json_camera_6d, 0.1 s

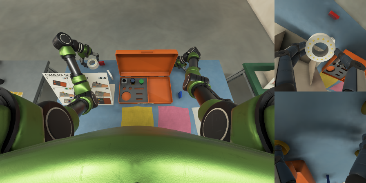R 351 -184 979, 1 45 89, 100 3 -2, 126, tips 0 -103 127, 12 102 129, -12 102 129. L -339 -217 781, 0 36 93, 88 -44 17, 72, tips 0 45 145, 12 -44 146, -12 -44 146. Base. Head 0 69. Camera 854, 0 -36 -93
{"right": {"position": [0.351, -0.184, 0.979], "rotation": [0.036, -0.892, 0.451, 0.999, 0.029, -0.024], "gripper": 0.126, "thumb": [0.000, -0.103, 0.127], "index": [0.012, 0.102, 0.129], "middle": [-0.012, 0.102, 0.129]}, "left": {"position": [-0.339, -0.217, 0.781], "rotation": [-0.470, -0.823, 0.320, 0.882, -0.440, 0.166], "gripper": 0.072, "thumb": [0.000, 0.045, 0.145], "index": [0.012, -0.044, 0.146], "middle": [-0.012, -0.044, 0.146]}, "base": [0.000, 0.000, 0.000], "head": [0.000, 1.199]}

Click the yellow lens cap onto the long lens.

{"right": {"position": [0.352, -0.183, 0.981], "rotation": [0.038, -0.891, 0.452, 0.999, 0.025, -0.034], "gripper": 0.126, "thumb": [0.000, -0.102, 0.127], "index": [0.012, 0.102, 0.129], "middle": [-0.012, 0.103, 0.128]}, "left": {"position": [-0.339, -0.217, 0.781], "rotation": [-0.470, -0.823, 0.320, 0.882, -0.440, 0.166], "gripper": 0.057, "thumb": [0.000, 0.027, 0.143], "index": [0.012, -0.029, 0.145], "middle": [-0.012, -0.029, 0.145]}, "base": [0.000, 0.000, 0.000], "head": [0.000, 1.197]}
